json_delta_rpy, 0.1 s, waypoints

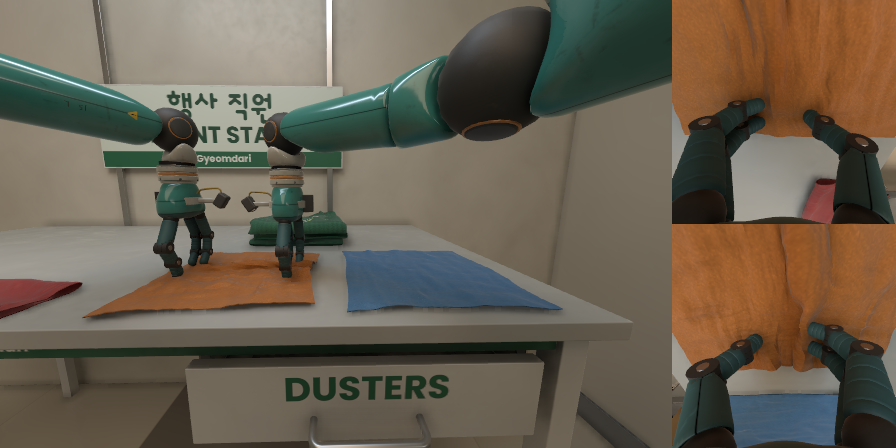R 594 86 817, 0 -1 -100, 100 1 0, 47, tips 0 -33 145, 12 32 146, -12 32 146. L 591 276 823, 1 0 -100, -100 0 -1, 42, tips 0 30 146, 12 -29 147, -12 -29 147. Base. Head 0 9. Camera 187 0 957, 99 0 -15, 0 -100 0

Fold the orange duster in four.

{"right": {"position": {"x": 0.0, "y": 0.1, "z": 0.0}, "rotation": {"roll": 0.1, "pitch": 0.3, "yaw": -0.5}, "grip": 0.18, "thumb": {"thumb_x": 0.0, "thumb_y": 14.1, "thumb_z": -3.0}, "index": {"index_x": 0.0, "index_y": -11.6, "index_z": -2.1}, "middle": {"middle_x": 0.0, "middle_y": -12.2, "middle_z": -2.1}}, "left": {"position": {"x": 0.2, "y": 0.0, "z": -0.7}, "rotation": {"roll": 0.1, "pitch": -0.1, "yaw": 0.0}, "grip": 0.34, "thumb": {"thumb_x": 0.0, "thumb_y": 0.4, "thumb_z": 0.1}, "index": {"index_x": 0.0, "index_y": -0.5, "index_z": 0.3}, "middle": {"middle_x": 0.0, "middle_y": -0.4, "middle_z": 0.1}}, "base": {"forward": 0.3, "left": 0.6, "turn_left": 0.0}, "head": {"pan": -0.1, "tilt": 0.0}}
